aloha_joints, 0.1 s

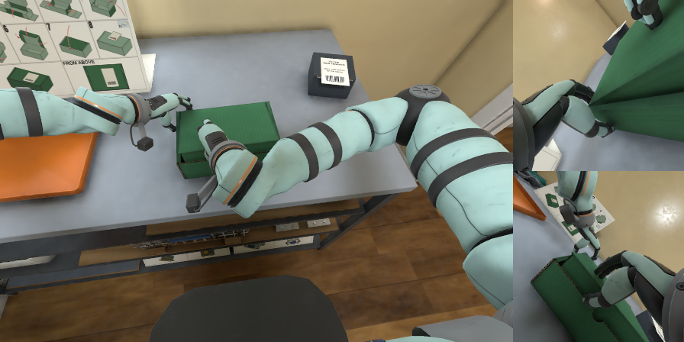R joints 81 33 -80 127 48 -114 130, 451 38 913, 41 12 -90, 87 26 43, 42, tips 13 13 104, 17 67 106, 4 68 105. L joints 94 62 -104 102 27 -14 79, 582 109 866, 22 -22 -95, -68 66 -31, 38, tips 13 -13 104, 17 -64 105, 3 -65 105. Torso joints 201. Base. Head -8 50. Camera 160 -10 1304, 49 -9 -86, -14 -99 3
[1.644, 1.077, -1.807, 1.780, 0.470, -0.252, 1.384, 0.48, 0.013, -0.013, 0.104, 0.017, -0.064, 0.105, 0.003, -0.065, 0.105, 1.416, 0.569, -1.394, 2.218, 0.831, -1.993, 2.274, 0.52, 0.013, 0.013, 0.104, 0.017, 0.067, 0.106, 0.004, 0.068, 0.105, 0.201, 0.000, 0.000, 0.000, -0.139, 0.865]

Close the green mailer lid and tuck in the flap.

[1.644, 1.077, -1.806, 1.781, 0.470, -0.253, 1.383, 0.46, 0.013, -0.014, 0.104, 0.017, -0.064, 0.106, 0.004, -0.065, 0.105, 1.439, 0.579, -1.339, 2.197, 0.996, -1.950, 2.216, 0.50, 0.013, 0.012, 0.105, 0.017, 0.064, 0.106, 0.004, 0.065, 0.105, 0.200, 0.000, 0.000, 0.000, -0.138, 0.865]
